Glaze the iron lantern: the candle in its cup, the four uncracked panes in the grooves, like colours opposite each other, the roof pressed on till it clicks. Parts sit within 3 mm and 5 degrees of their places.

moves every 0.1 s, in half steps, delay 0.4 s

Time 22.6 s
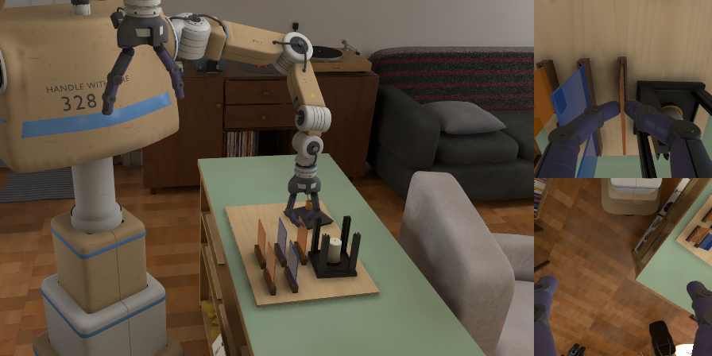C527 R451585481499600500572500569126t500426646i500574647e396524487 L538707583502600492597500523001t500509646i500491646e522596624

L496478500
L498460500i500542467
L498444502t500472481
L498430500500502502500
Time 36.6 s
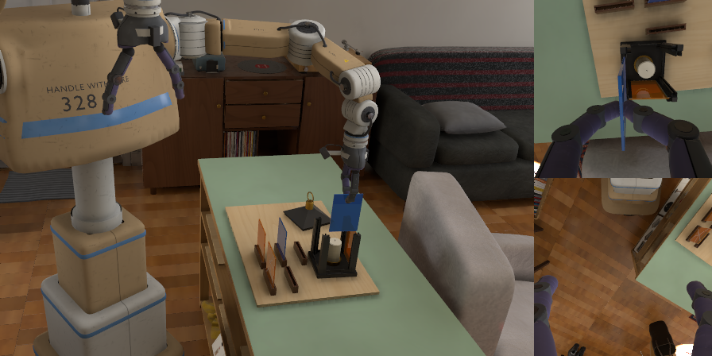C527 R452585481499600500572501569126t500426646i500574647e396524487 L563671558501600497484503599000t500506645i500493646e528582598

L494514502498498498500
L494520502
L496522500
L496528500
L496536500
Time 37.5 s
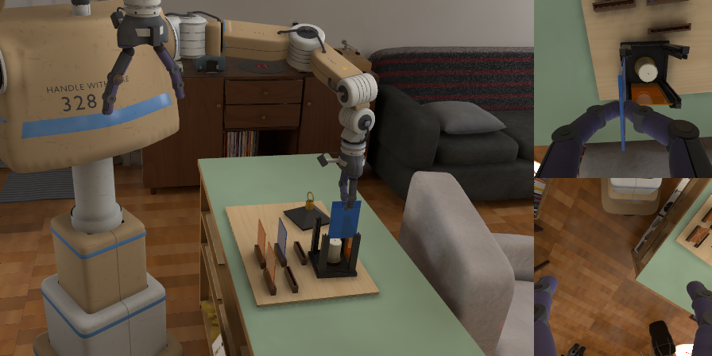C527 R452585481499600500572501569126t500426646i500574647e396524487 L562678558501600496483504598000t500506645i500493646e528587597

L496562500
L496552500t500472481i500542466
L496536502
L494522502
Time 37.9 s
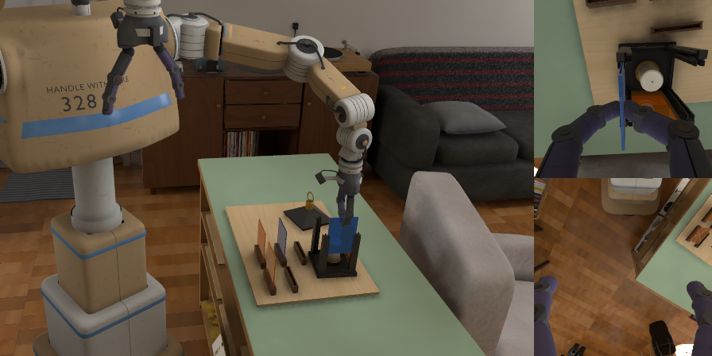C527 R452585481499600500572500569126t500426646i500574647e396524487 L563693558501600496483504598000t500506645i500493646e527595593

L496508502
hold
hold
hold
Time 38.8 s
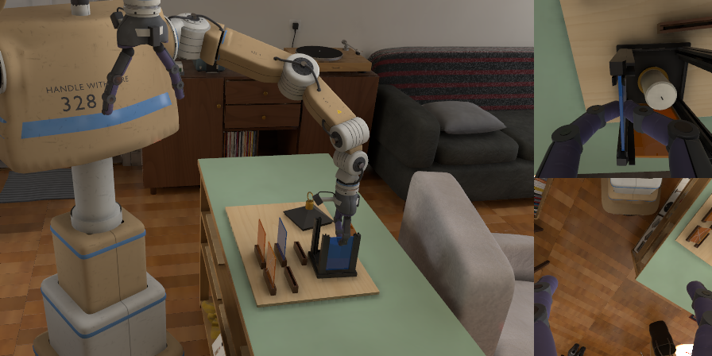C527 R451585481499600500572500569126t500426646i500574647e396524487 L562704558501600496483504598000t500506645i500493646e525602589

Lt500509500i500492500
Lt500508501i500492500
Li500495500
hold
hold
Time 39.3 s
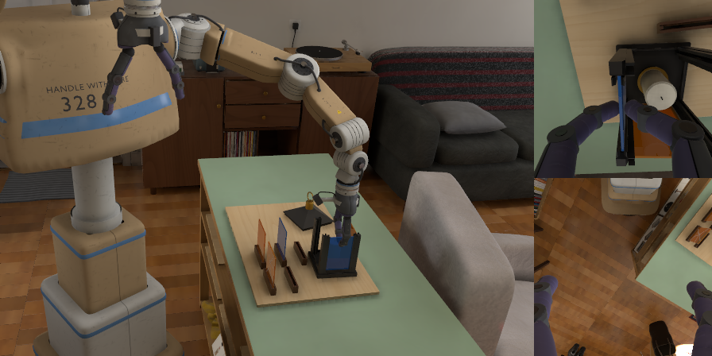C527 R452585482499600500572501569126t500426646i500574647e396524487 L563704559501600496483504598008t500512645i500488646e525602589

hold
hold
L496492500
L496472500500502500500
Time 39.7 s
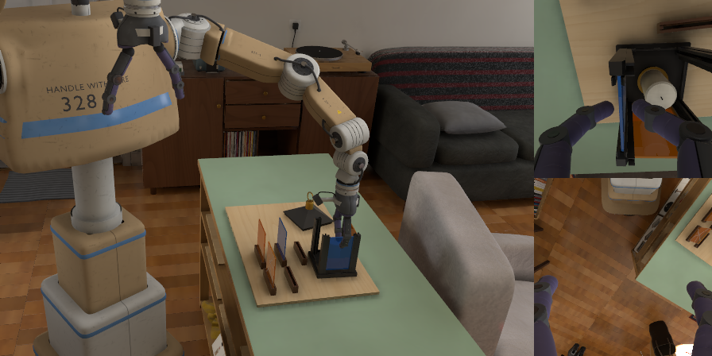C527 R452585481499600500572500569126t500426646i500574647e396524487 L563704558501600496483504598018t500517646i500483646e525602589

L494450502500506500500e511464513
L494434502500518500500
L492426501502532500500
L486430503502538500500
L479438506502540500500
L469448508502540500500
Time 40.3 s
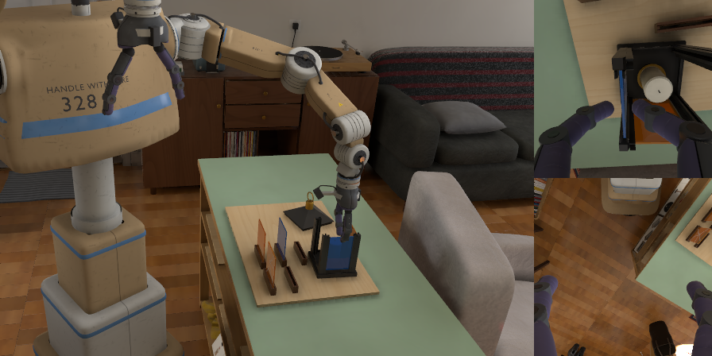C527 R452585481499600500572501569126t500426646i500574647e396524487 L562698558501600496486504599018t500517646i500483646e526598591

L459458509502540500500
L447468512502540500500
L439478515502538500500
L433488517500538502500
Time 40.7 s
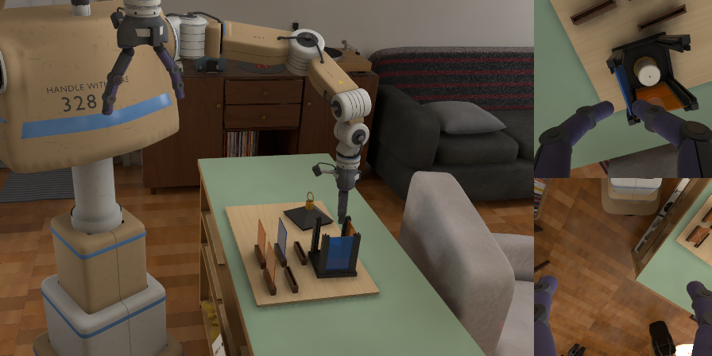C527 R452585481499600500572501569126t500426646i500574647e396524487 L559684559501600497517503598018t500517646i500483646e528587599

L424492518500540502500
L420496520502540502500e496492528
L422498520502540500500
L424500518502540500500
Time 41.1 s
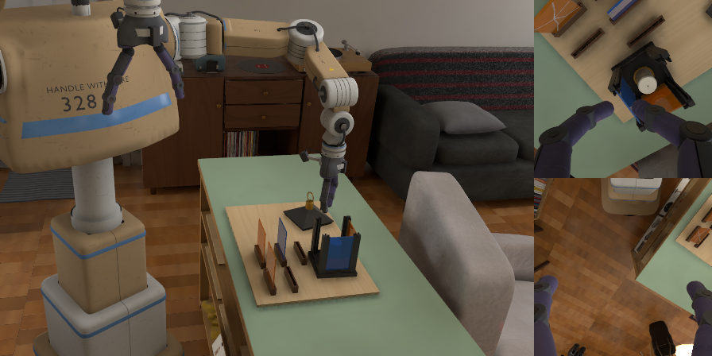C527 R451585482499600500572501569126t500426646i500574647e396524487 L549679562501600497541502591018t500517646i500483646e528583605

L426504518502538500500
L428510519502538502500
L433520517502540502500
L439532513502540500500
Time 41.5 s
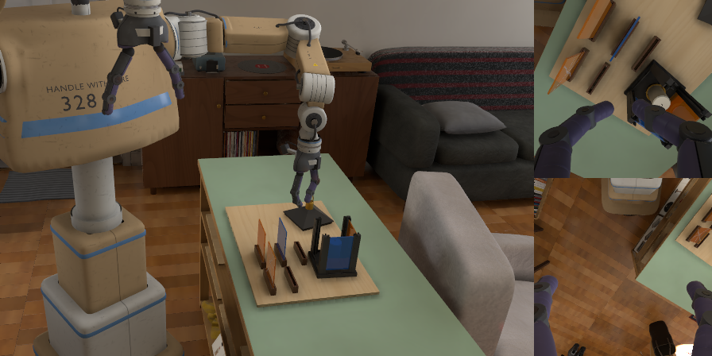C527 R451585481499600500572501569126t500426646i500574647e396524487 L534679566501600498566501575018t500517646i500483646e527582612

L447542512502540500500
L455548511500538500500
L459552511500536500500
L467544508500528500500
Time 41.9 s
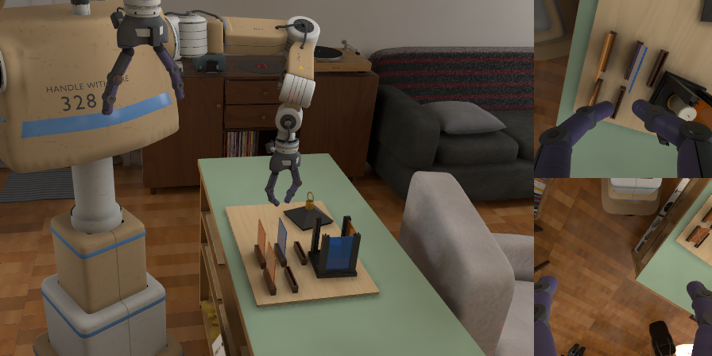C527 R451585482499600500572501569126t500426646i500574647e396524487 L518684570500600499586500551018t500517646i500483646e526585614

L478528504500520500500
L488512501
L494502502
hold
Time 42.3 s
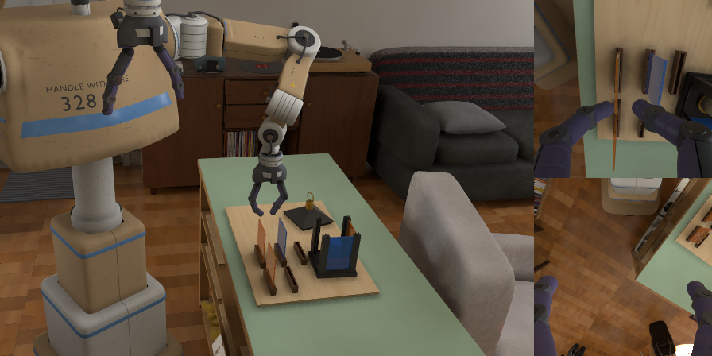C527 R451585481499600500572500569126t500426646i500574647e396524487 L511694572500600500596500529018t500517646i500483646e526590612

hold
hold
hold
hold
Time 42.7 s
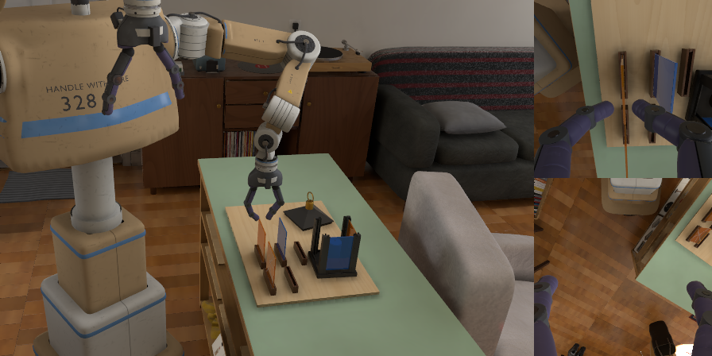C527 R451585481499600500572500569126t500426646i500574647e396524487 L509697572500600500597500523018t500517646i500483646e526592611

L498498500
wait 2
L498496500
hold
L498504500
L498520500
L498532500t500498499i500503499
L496534500t500489496i500517494
L496530500t500496499i500505498
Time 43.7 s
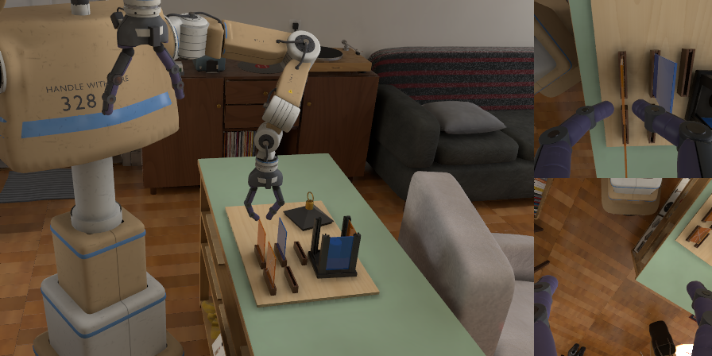C527 R451585482499600500572501569126t500426646i500574647e396524487 L510697572500600500597500523018t500517646i500483646e526592611

L496524500t500488495i500517492
L498516500t500502501i500498502
Lt500499500i500502500
Lt500496499i500507498
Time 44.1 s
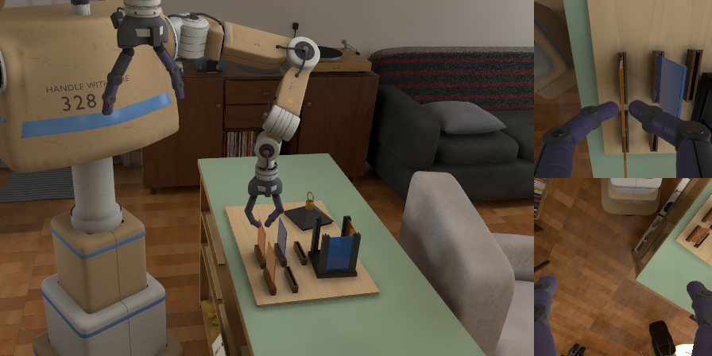C527 R452585481499600500572500569126t500426646i500574647e396524487 L510704572500600500597500523001t500510643i500493643e526597608

Li500507497
Lt500489494i500517491
Lt500479488i500530480
L496488500t500476485i500534475
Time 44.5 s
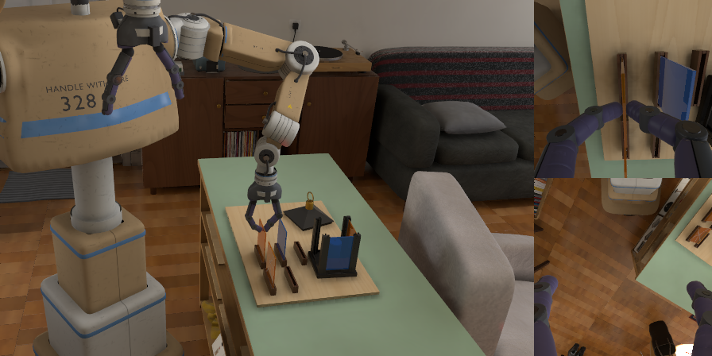C527 R451585481499600500572500569126t500426646i500574647e396524487 L510707572500600500597500523001t500510644i500493643e526598608

L496470500t500474485i500534475
L498450500i500534475
L498438500500502500500
L498424500i500535474
L500410500500502502500
L512402499500504502500
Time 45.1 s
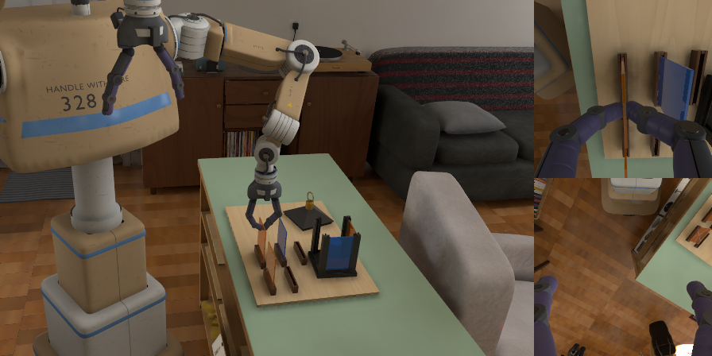C527 R452585481499600500572501569126t500426646i500574647e396524487 L509703572500600500597500523000t500508643i500495643e526596610

L528404496502504502500
L551416494502504502500
L573436491502504502500
L589460491
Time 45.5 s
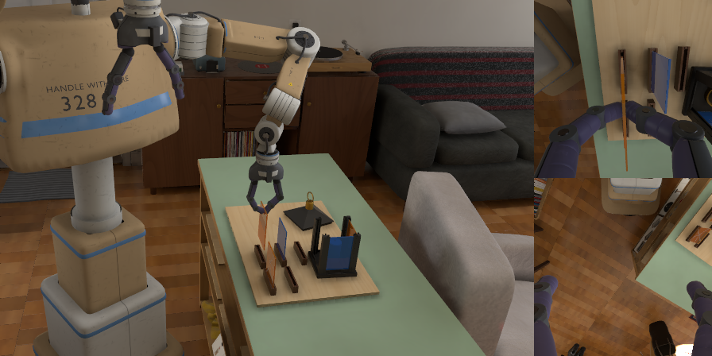C527 R451585481499600500572501569126t500426646i500574647e396524487 L510689572500600499597501522000t500508643i500495643e526589614

L595480489502502502500
L597492489500504502500
L595494489
L581496490500502498500e509490459
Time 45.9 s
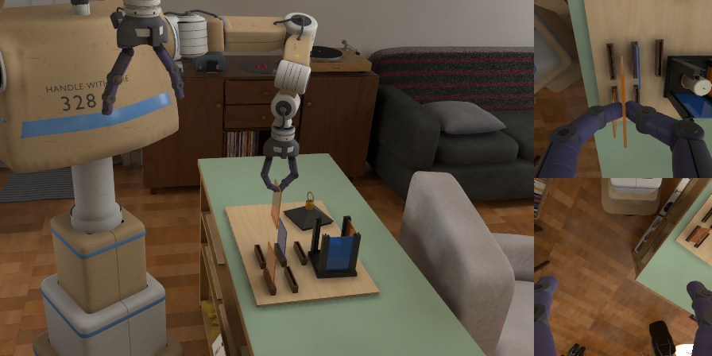C527 R451585482499600500572500569126t500426646i500574647e396524487 L523672571498600499598502519000t500508643i500495643e525581619

L559496492
L537496495
L512496499
L500496500500502498500
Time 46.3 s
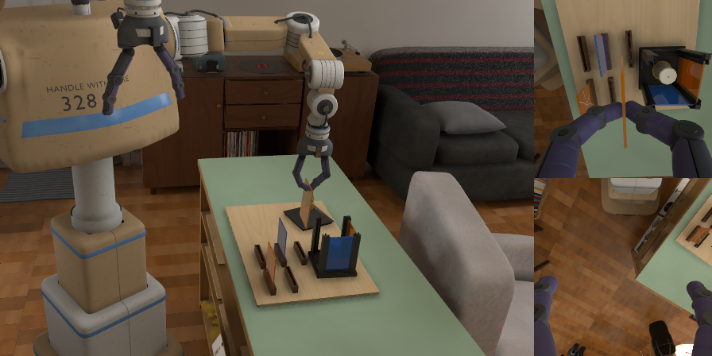C527 R452585481499600500572500569126t500426646i500574647e396524487 L543671568495600499598505517000t500508643i500495643e527580613

hold
hold
L494502500501500492500
L494508500501498488500
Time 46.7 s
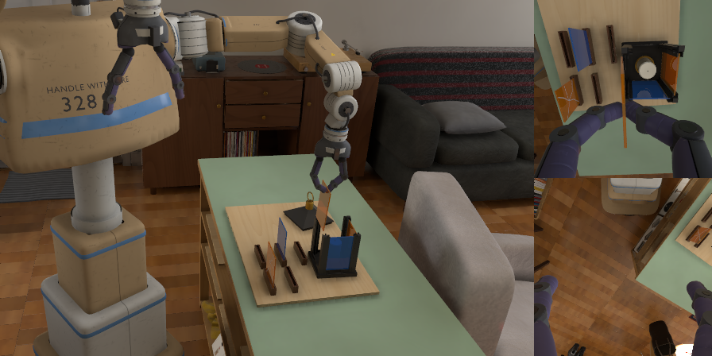C527 R452585481499600500572500569126t500426646i500574647e396524487 L550671567496600500598504517000t500508643i500495643e527579610

L494516502
L494522502
L496528500
L498532500
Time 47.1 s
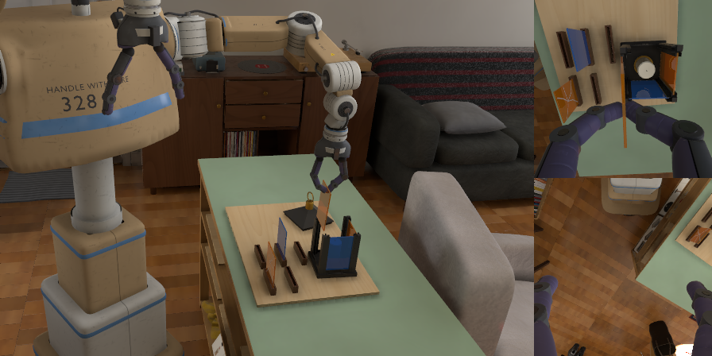C527 R452585481499600500572501569126t500426646i500574647e396524487 L550671567499600500599501516000t500508643i500495643e527579611

L496548500
L496564502
L496574502
L498574500
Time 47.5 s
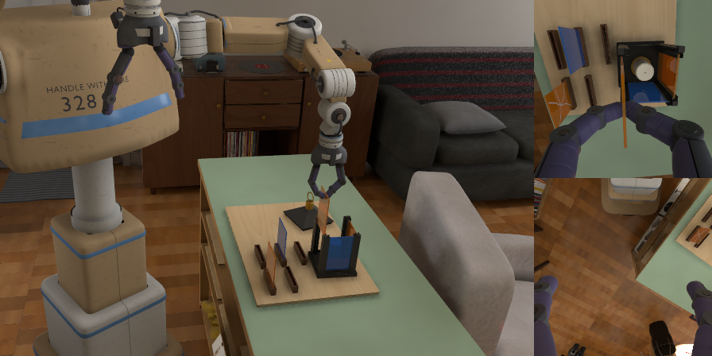C527 R451585482499600500572501569126t500426646i500574647e396524487 L549676567501600500599499517000t500508643i500495643e527581610

L496564500
L496554500
L496540500
L498524502
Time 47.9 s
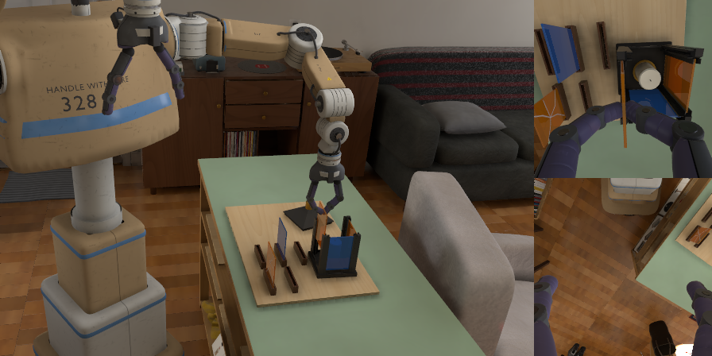C527 R452585481499600500572500569126t500426646i500574647e396524487 L549690568501600500599499517000t500508643i500495643e528588606

L498508502
hold
L496498500
hold
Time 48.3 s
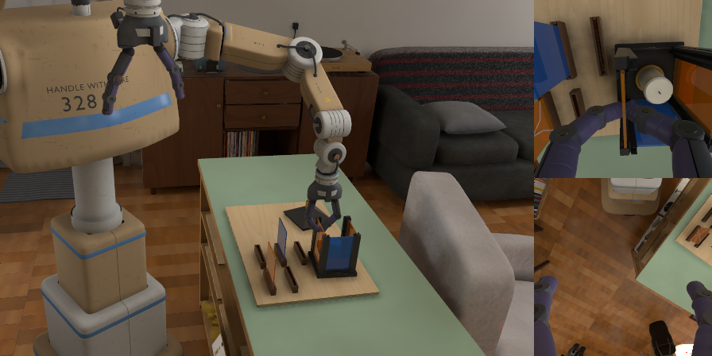C527 R452585481499600500572500569126t500426646i500574647e396524487 L549702567501600500599499517000t500508643i500495643e527595602

Lt500481489i500528481
Lt500493497i500511495
Lt500501500i500499500
Lt500503500i500497500
Lt500503500
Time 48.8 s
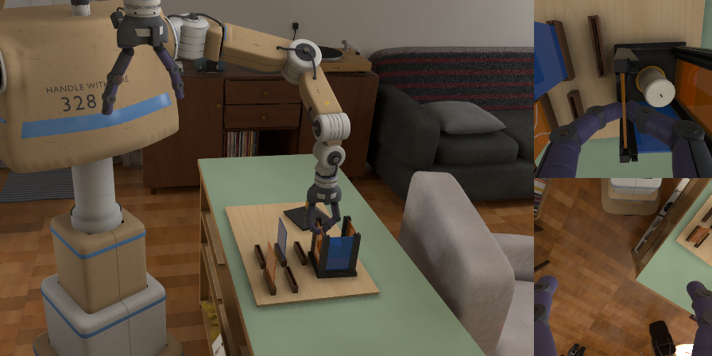C527 R451585482499600500572500569126t500426646i500574647e396524487 L549703568501600500599499517000t500508643i500495643e527596602

hold
Li500499500
Lt500499500
Lt500501500i500497501
Lt500504501i500495502
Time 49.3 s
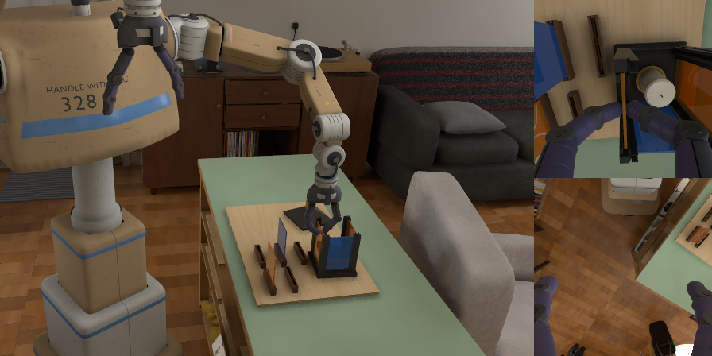C527 R452585481499600500572501569126t500426646i500574647e396524487 L550704567501600500599499517003t500512644i500492643e527596602

L498492500t500505502i500494503
L498476500t500504502i500495502
L496456500i500496501
L494432502e505462516
L488416503500498500500i500498501e502454526
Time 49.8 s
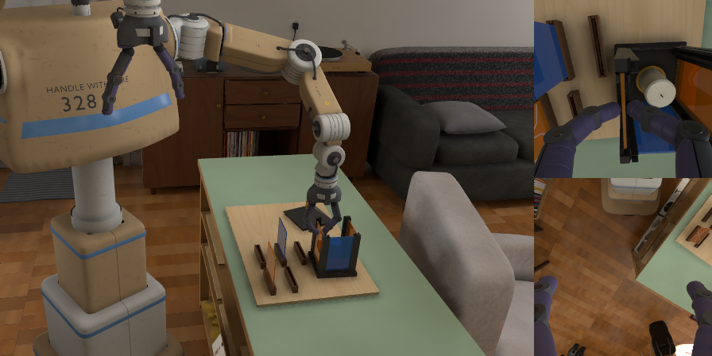C527 R451585481499600500572501569126t500426646i500574647e396524487 L549704567501600500599499517007t500513644i500489644e527596602

L463422511500496502500t500501500e499460536
L436440519502494502500
L418476526502494502500
L412508527
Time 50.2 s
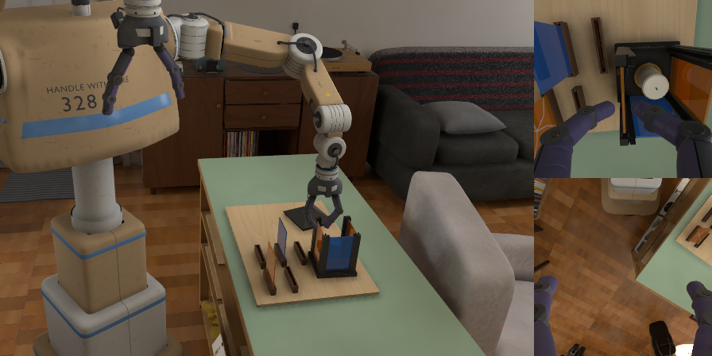C527 R452585482499600500572501569126t500426646i500574647e396524487 L549694568502600500598498517016t500517646i500484646e527589607

L420538526500496502500
L438552519500496502500
L457550513
L471538508500498502500
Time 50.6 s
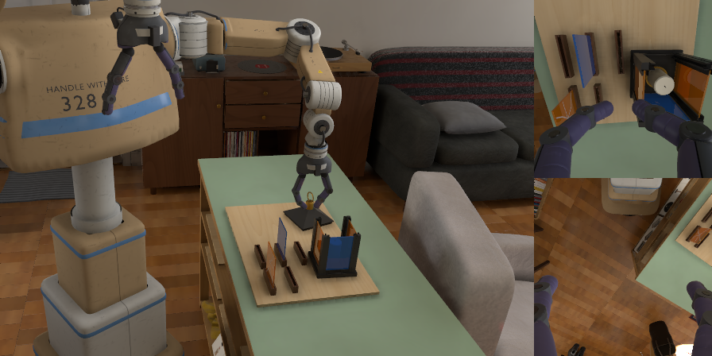C527 R451585482499600500572501569126t500426646i500574647e396524487 L539684571502600500598498521018t500517646i500483647e526585615

L484518505
hold
hold
L498496500
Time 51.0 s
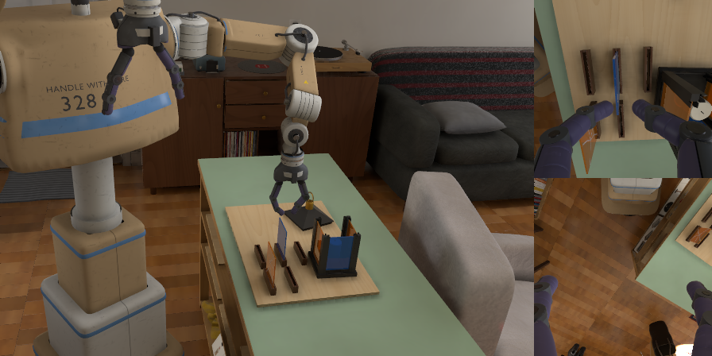C527 R451585482499600500572501569126t500426646i500574647e396524487 L526694575501600500597499523018t500517646i500483647e525590617

L498498500
L498512498
L498528500t500499500i500501499
L498534500t500494498i500510496
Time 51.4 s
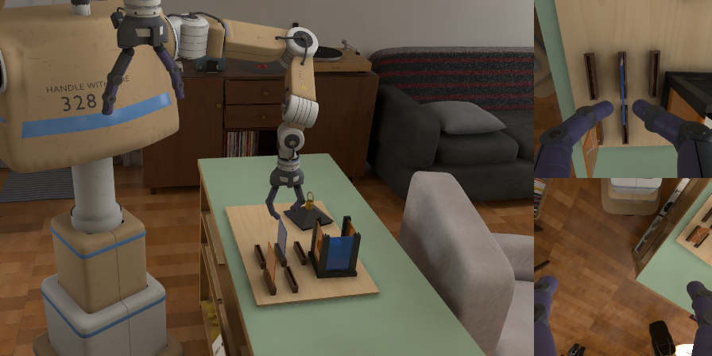C527 R451585482499600500572501569126t500426646i500574647e396524487 L524697576500600500597500523018t500517646i500483647e525591617

L498532500t500497500i500503500
L498526500t500492497i500512496
L496520500t500502501i500497501
L496510500t500494498i500510496
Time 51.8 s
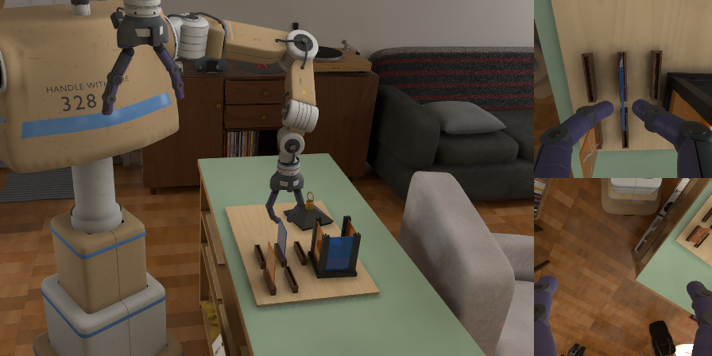C527 R451585481499600500572500569126t500426646i500574647e396524487 L524701576500600500597500523017t500517646i500483646e525593616

Lt500503502i500495503
hold
Lt500499500i500501500
Lt500483492i500523488
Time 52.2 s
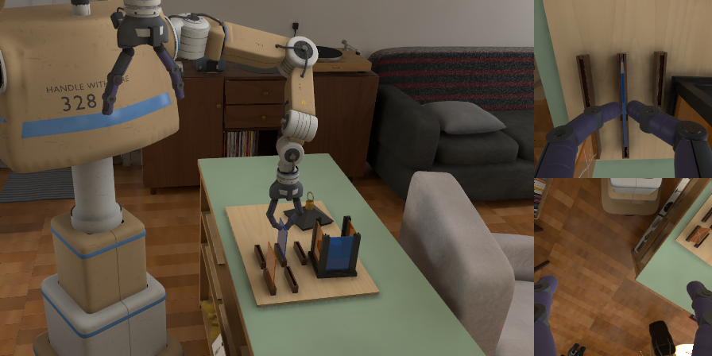C527 R451585482499600500572501569126t500426646i500574647e396524487 L524707576500600500597500523005t500512645i500490644e525597613

Lt500497501i500503501
Lt500501501i500500501
Lt500488494i500518490
Lt500476485i500534476
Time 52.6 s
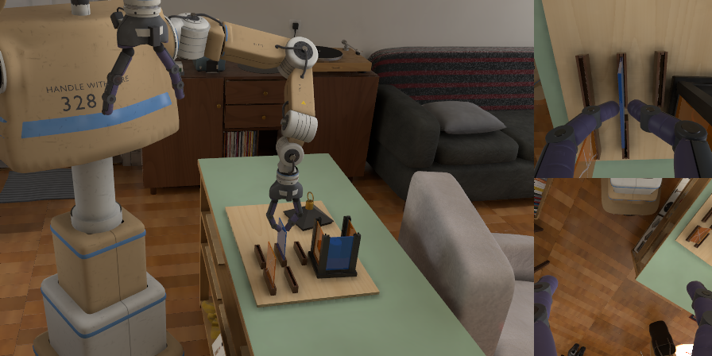C527 R451585481499600500572500569126t500426646i500574647e396524487 L524707575500600500597500523000t500509644i500494644e525597613

L498494502t500472481i500538470
L498478502t500474482i500537471
L496460500500498500500t500473482i500538471e504474506
L496452498500492500500t500473483e503470510
L498450500500482500500
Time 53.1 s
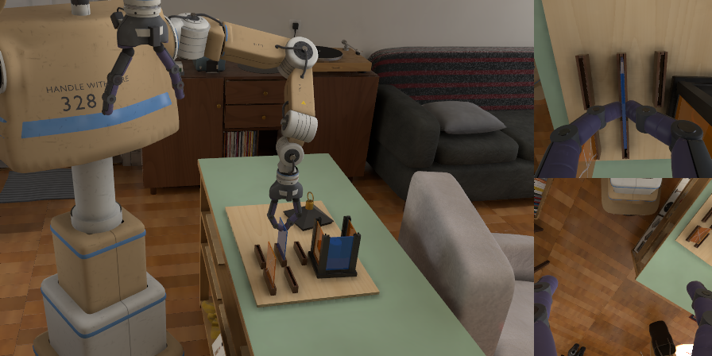C527 R452585481499600500572501569126t500426646i500574647e396524487 L524707576500600500597500523000t500507644i500495644e525597613

L498446502500472500500
L496442500500466500500
L496440500500462502500
L498442500500462502500
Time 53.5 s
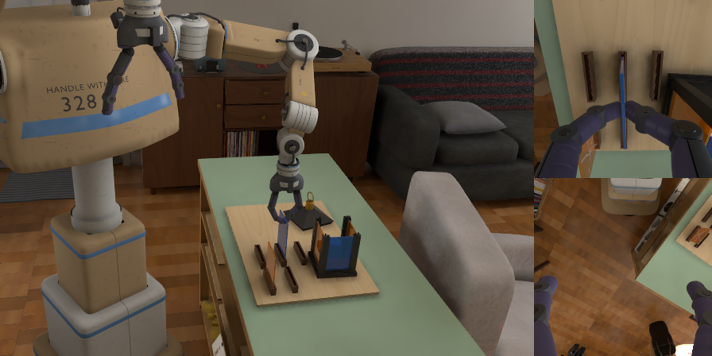C527 R451585481499600500572500569126t500426646i500574647e396524487 L524700575500600500596500527000t500507644i500495644e525593615

L500442500500462502500
L502446500500464500500
L508450501500462500500
L514456503500462502500
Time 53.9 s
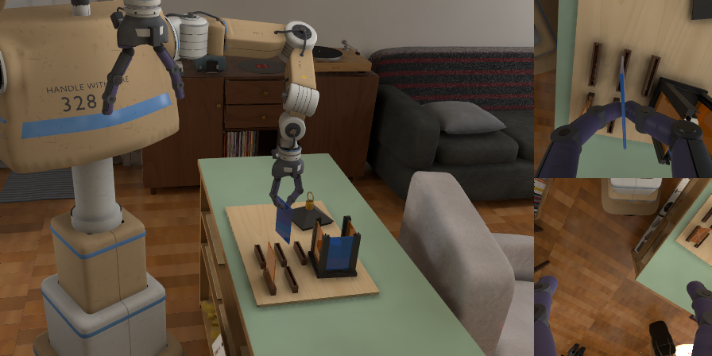C527 R451585482499600500572501569126t500426646i500574647e396524487 L524688576500600499586501550000t500507644i500495644e524588620

L520462504500462502500
L526468504500462500500
L530474506500462500500
L536478507500462500500
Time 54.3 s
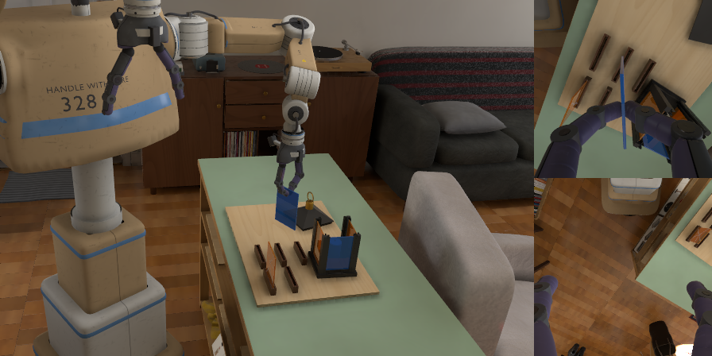C527 R451585481499600500572500569126t500426646i500574647e396524487 L526677576500600498567502574000t500507644i500495644e523584625

L540486507500464500500
L548490508500462500500
L550494508500462500500
L552494508500462500500
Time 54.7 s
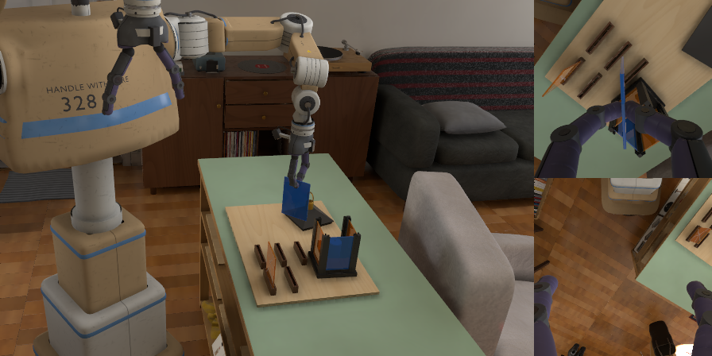C527 R452585482499600500572501569126t500426646i500574647e396524487 L533672577500600498544502590000t500507644i500495644e522583626

L552496508500464498500
L551496510500464498500e507494483
L551496510498464498500
L548494508498466498500
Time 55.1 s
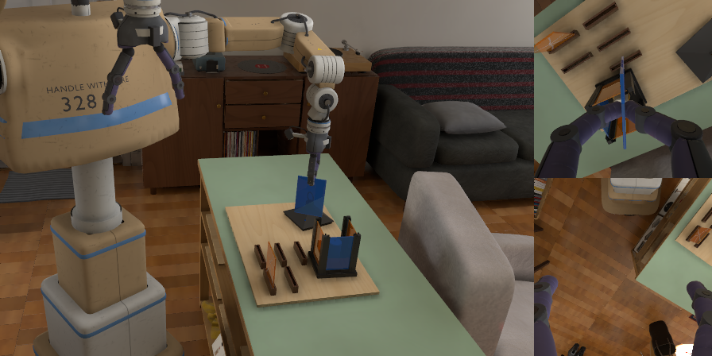C527 R452585481499600500572500569126t500426646i500574647e396524487 L543671578499600497521503598000t500507644i500495644e523583626

L536496507500474500500
L524496504500482500500
L512496501500490498500
hold
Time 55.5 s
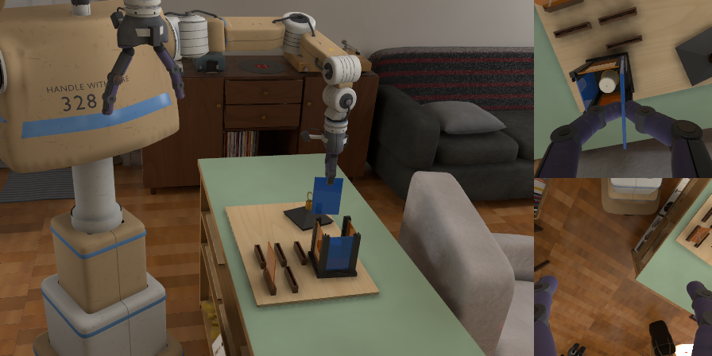C527 R452585481499600500572501569126t500426646i500574647e396524487 L555671580500600496492504600000t500507644i500495644e524582622

L496496502
L496496502
hold
hold
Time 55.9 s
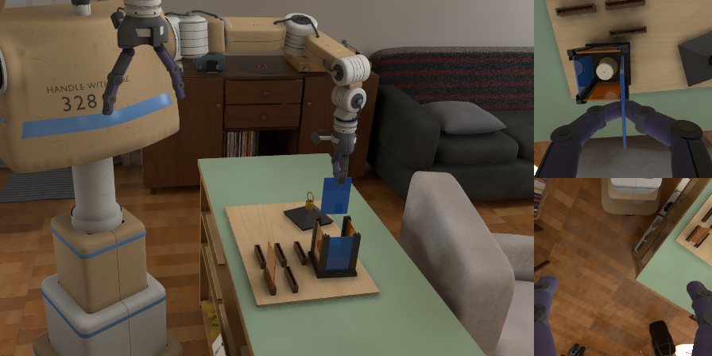C527 R452585481499600500572501569126t500426646i500574647e396524487 L559671581500600496483504599000t500507644i500495644e525582620

L496506500504500500500
L496514498506500498500
L496520498
L496522498
L496528502
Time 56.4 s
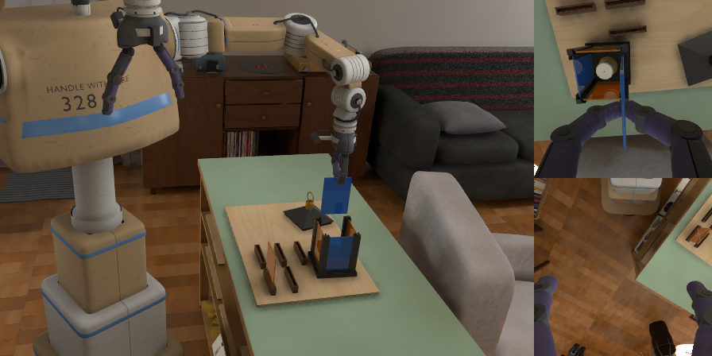C527 R452585481499600500572501569126t500426646i500574647e396524487 L559671581501600497483503599000t500507644i500495644e525582619

L498536500
L496552500
L496566500
L496572502
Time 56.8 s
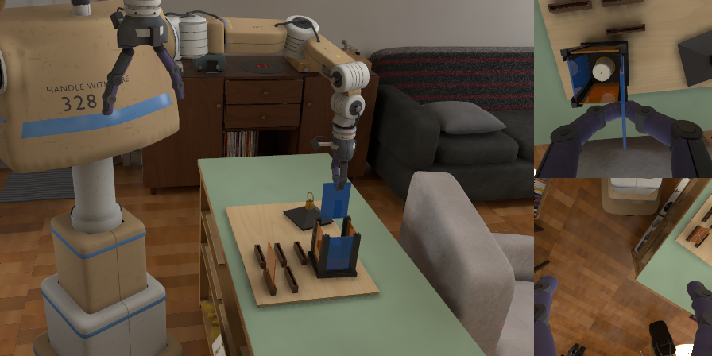C527 R452585481499600500572500569126t500426646i500574647e396524487 L559676581501600499483501599000t500507644i500495644e525584617

L496572500
L496562502
L498550502
L496534502
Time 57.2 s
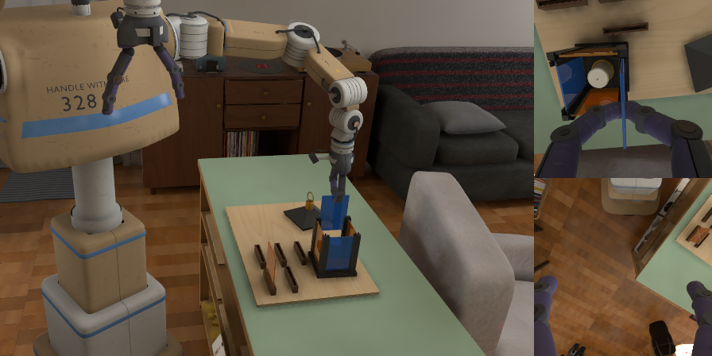C527 R451585481499600500572500569126t500426646i500574647e396524487 L559687581501600499483501599000t500507644i500495644e526589614

L496520500
L496508500
hold
hold
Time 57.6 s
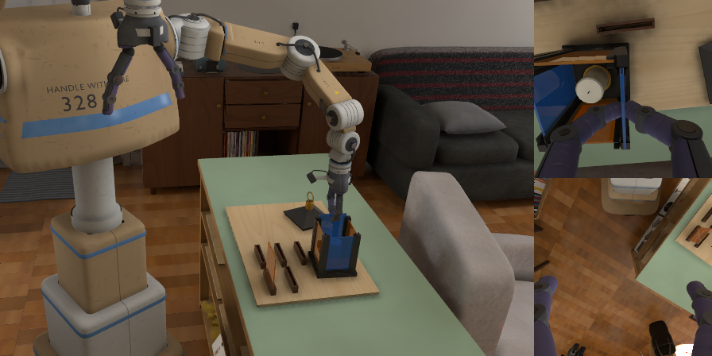C527 R452585481499600500572500569126t500426646i500574647e396524487 L559702581501600499484501599000t500507644i500494644e526597609

Lt500486493i500522488
Lt500499500i500501500
Lt500502500i500498500
Lt500504500i500496500
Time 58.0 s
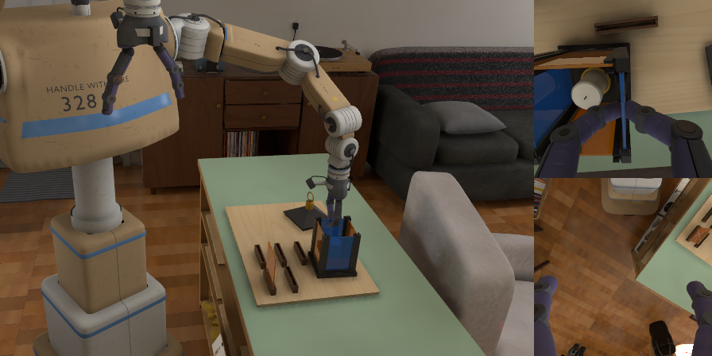C527 R451585482499600500572500569126t500426646i500574647e396524487 L559704581501600499483501599000t500507644i500494644e526598608

Lt500504500i500497500
Lt500503500
Lt500502501i500496501
Lt500503501i500495501
Lt500504501i500495501
Lt500503501i500496501
